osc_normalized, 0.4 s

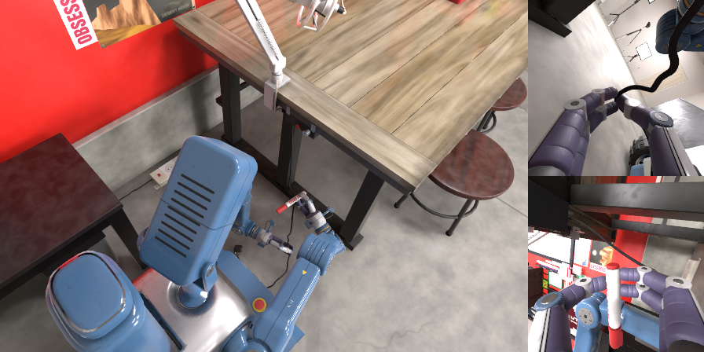R 604 81 372, 13 92 37, 24 33 -91, 11, tips 0 -17 131, 12 11 130, -12 10 130. L 497 4 133, 31 -94 -10, -47 -25 85, 0, tips 0 9 146, 12 -6 147, -12 -3 147. Camera -26 -311 1491, 43 40 -81, 71 -70 3

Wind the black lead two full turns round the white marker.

[0.000, 0.000, 0.000, 0.000, 0.000, 0.000, 1.00, 0.000, 0.000, 0.000, 0.000, 0.000, 0.000, 0.000, 0.000, 0.000, -0.057, -0.016, 0.010, -0.029, 0.042, -0.024, 0.99, 0.000, 0.000, 0.000, 0.000, 0.000, 0.000, 0.000, 0.000, 0.000]
